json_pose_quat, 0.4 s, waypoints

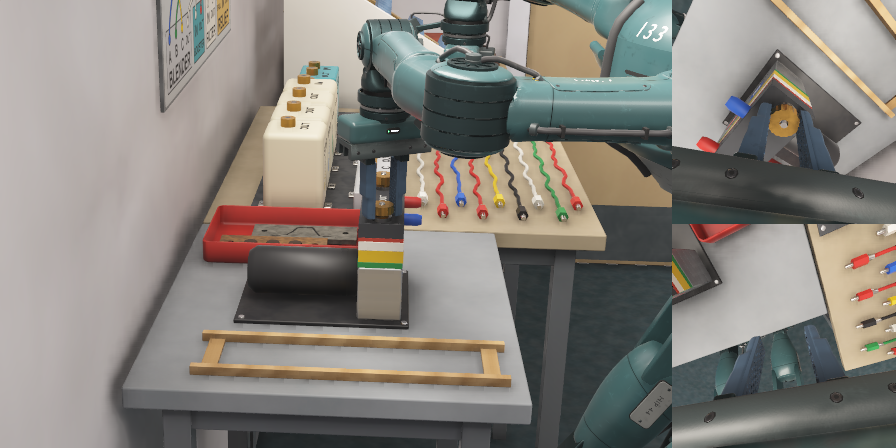R 317 -244 201, 0 1 -100, -15 -99 -1, 42. L 428 21 158, 0 0 -100, 90 44 0, 27. Base. Camera 432 1359 626, 4 -94 -35, -100 -5 1
{"right": {"position": [0.317, -0.244, 0.201], "rotation": [0.004, -0.997, 0.076, -0.001], "gripper": 0.042}, "left": {"position": [0.428, 0.021, 0.158], "rotation": [0.000, 0.531, 0.847, 0.000], "gripper": 0.027}, "base": [0.000, 0.000, 0.000]}

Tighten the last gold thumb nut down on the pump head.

{"right": {"rotation": [0.003, -0.997, 0.076, -0.001]}, "left": {"rotation": [0.001, 0.530, 0.848, 0.000], "gripper": 0.042}}
